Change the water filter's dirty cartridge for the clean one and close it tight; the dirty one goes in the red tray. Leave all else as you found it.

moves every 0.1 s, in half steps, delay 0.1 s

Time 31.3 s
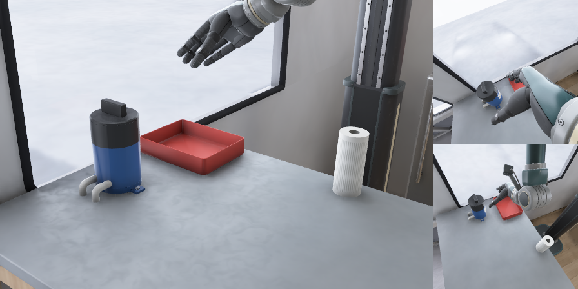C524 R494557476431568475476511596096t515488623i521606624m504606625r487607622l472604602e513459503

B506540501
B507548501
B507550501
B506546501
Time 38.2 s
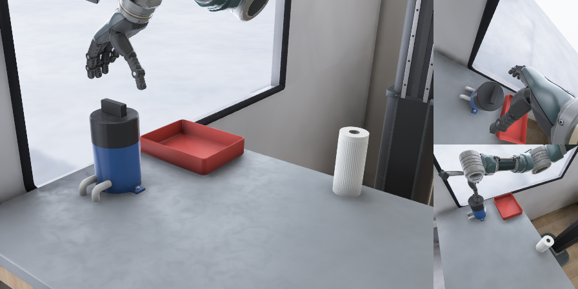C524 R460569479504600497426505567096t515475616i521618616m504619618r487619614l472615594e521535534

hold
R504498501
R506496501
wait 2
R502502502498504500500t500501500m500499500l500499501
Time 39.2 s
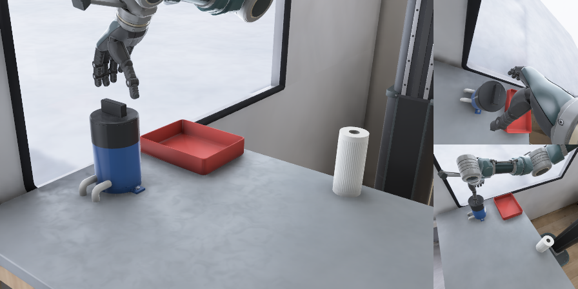C524 R459575478503600491450510586096t515479619i521614619m504614621r487615617l472610598e523534526

R504544501487588496500t500502501i500495503m500495503r500495503l500496503
R506542501487586496500t500502501i500496503m500495503r500495503l500494504
R506538501489578498500t500502501i500496502m500495502r500496503l500496503
R506534501492568499500t500504503i500494503m500495502r500495502l500496502
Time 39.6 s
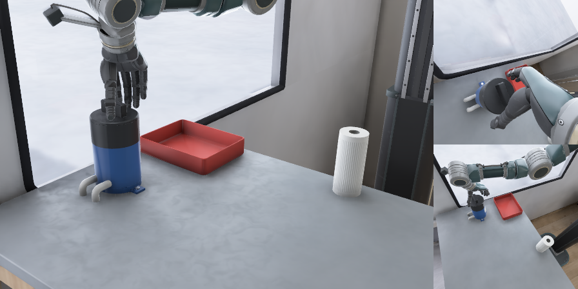C524 R459585478497598481511519598096t515482620i521609623m504608624r488610620l472604603e523528515

R507528503494550499500t500504502i500495502m500495501r500494501l500497502
R504520501496530499500t500505503m500496501r500494500l500496502
R504510501498514500500t500506502i500497501m500495500r500494500l500495502
Rt500501500i500495501m500495500r500494500l500497501
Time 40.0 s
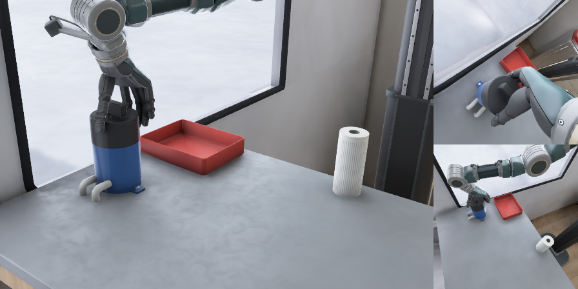C524 R459590478492597479536522591096t514485622i521603625m504602625r488602621l472597606e521523511

Ri500493501m500495500r500494500l500500501
Rt501502501i500495500m500495500r500494500l500502499
Ri500497500m500495500r500494500l500497502
Ri500502500m500495500r500494500l500495502
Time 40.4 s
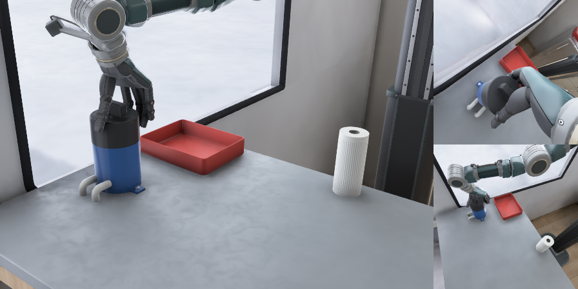C524 R459590478492597479536523590096t514483621i521597625m504596625r488594621l473595607e521523511

Rm500495500r500494500l500495502
Rt501505502i500499500m500499500r500499500l500499500
Rt501518505i500491501m500497500
Rt501533506i500484502m500493500
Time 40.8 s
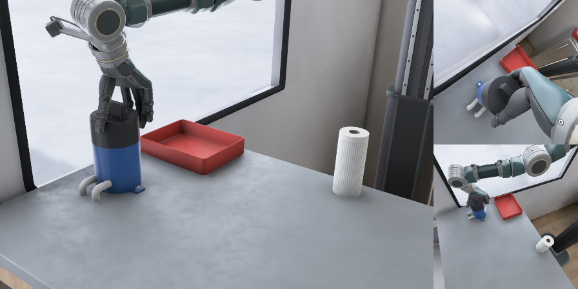C524 R459590478492597479536523591096t514485622i521597626m504594625r488590621l473590609e521523511

Rt502543504i500480501m500489499
Rt502541504i500479501m500488499
Rt502538503i499478501
Ri499477501m501487499
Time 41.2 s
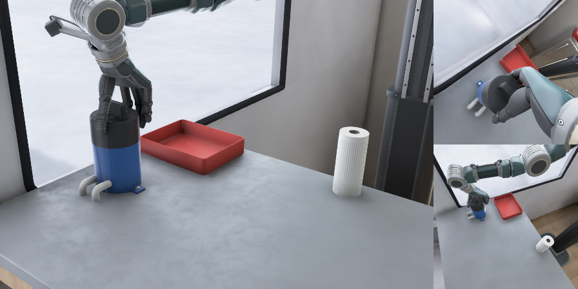C524 R459589477492597479536522591091t514490623i521597626m504595625r488591621l473589609e521523511

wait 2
R503500508500470500500
R499500508498438500500
R497500509498412502500e513550551
R495500507498396502500t498536503
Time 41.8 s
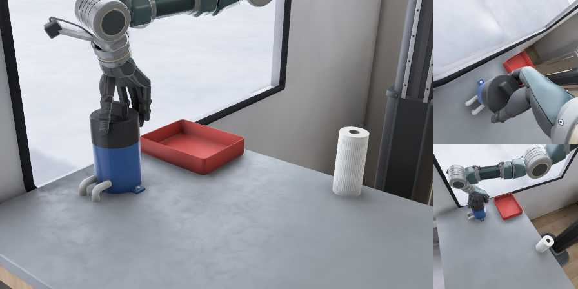C524 R459589478499597477508523597091t517490624i520597625m503595625r488591621l473589609e523530517

R495500505498386502500
R494500503498384502500
R496500501498384500500
R498498498498386500500
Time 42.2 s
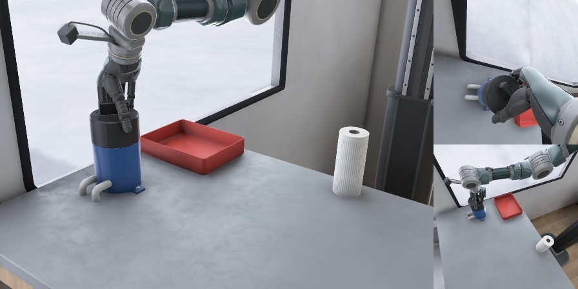C524 R459589478515598484434522572091t514490624i521597626m504595625r488591621l473589609e524538533

R499498496498386500500e481502578
R501498494498386500500
R503498493498386500500t500534503i500476501m501486499
R507498493498386500500
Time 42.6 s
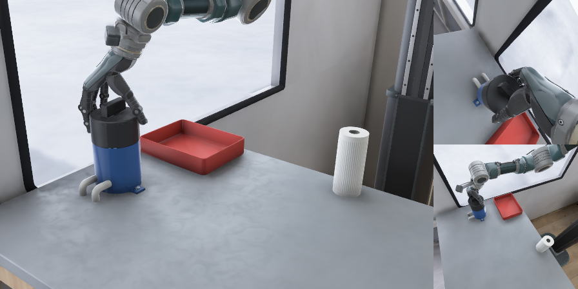C524 R458589478522597501403522500091t514491624i521598625m504596625r488591621l473589609e520537548

R509498494498386500500
R511496494498386500500
R513496496498388500500
R516498497498390500500t503531503i499474502m500483500
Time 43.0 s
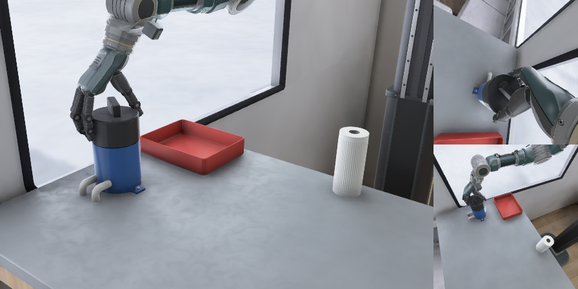C524 R458589478515597517435523428090t512493624i521599625m504597625r488591621l473590609e515532554

R516498499500390500500
R516498501500390498500
R518498501500390498500t506531503i499473501
R519498503498388498500
